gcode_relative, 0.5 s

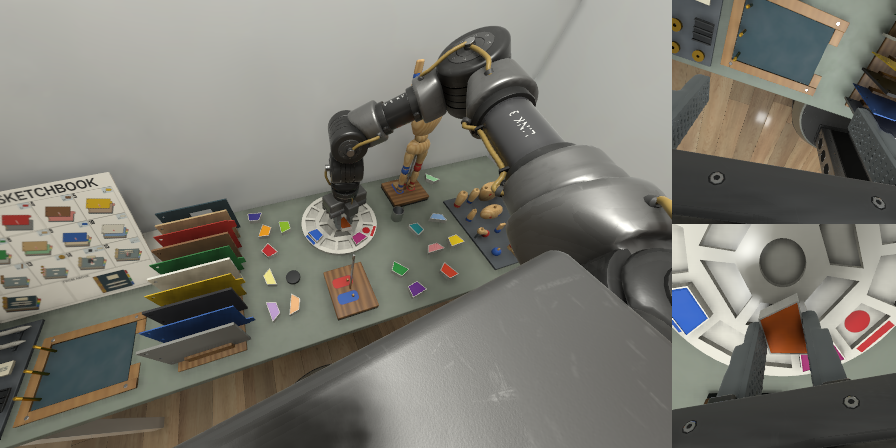R 512 -239 57, -1 0 -100, 9 -100 0, 29. L 456 439 310, 0 0 -100, 0 -100 0, 110. Base. Head -25 53. Camera 117 -32 642, 54 -25 -80, -42 -91 0

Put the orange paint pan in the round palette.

T1 G91 G1 X50.8 Y-75.2 Z-7.8 A0.1 B0.0 C7.4 S24.2
